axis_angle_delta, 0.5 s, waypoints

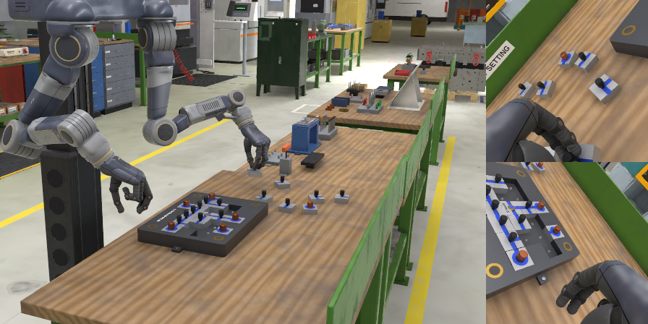R 281 -288 133, 0 0 -100, 86 51 0, 29, tips 15 25 124, 24 69 126, 6 69 125, -10 40 66, -21 39 59. L 371 356 85, 0 0 -100, -93 36 0, 5, tips 15 -36 124, 24 -55 125, 6 -58 126, -10 -41 58, -21 -40 53. Base. Camera 1036 -1453 640, -35 90 -27, 93 37 2

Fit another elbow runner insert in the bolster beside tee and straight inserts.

right position: -0.1 0.0 0.0; rotation: 0.78 -0.62 -0.02 0.1; gripper: 3.0; thumb: 0.0 0.0 0.0; index: 0.0 0.0 0.0; middle: 0.0 0.0 0.0; ring: 0.0 0.0 0.0; little: 0.0 0.0 0.0
left position: -0.1 -3.8 2.0; rotation: -0.21 -0.15 -0.97 3.1; gripper: 0.0; thumb: 0.1 -1.0 -0.3; index: -0.1 0.4 -0.2; middle: 0.0 0.7 -0.3; ring: 0.0 -0.1 -0.1; little: 0.0 -0.2 -0.2
base: 0.0 0.0 0.0
